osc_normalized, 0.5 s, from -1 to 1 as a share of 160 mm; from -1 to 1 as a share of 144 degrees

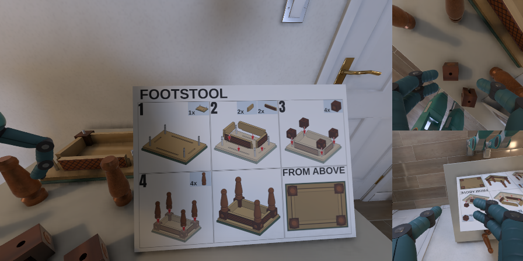R 352 -303 1113, 0 -1 -100, 0 100 -1, 51, tips 0 -35 145, 12 33 146, -12 33 146. L 332 294 893, 1 0 -100, 75 -66 0, 58, tips 0 38 136, 12 -37 137, -12 -37 137. Base. Head 0 28. Camera 198 0 1067, 88 0 -47, 0 -100 0

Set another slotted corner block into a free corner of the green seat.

[0.000, 0.000, 0.000, 0.000, 0.000, 0.000, 0.19, 0.000, 0.000, 0.000, 0.000, 0.000, 0.000, 0.000, 0.000, 0.000, 0.000, 0.000, 0.000, 0.000, 0.000, 0.000, 0.07, 0.000, 0.000, 0.000, 0.000, 0.000, 0.000, 0.000, 0.000, 0.000, -0.103, -0.146, 0.019, 0.000, 0.000]
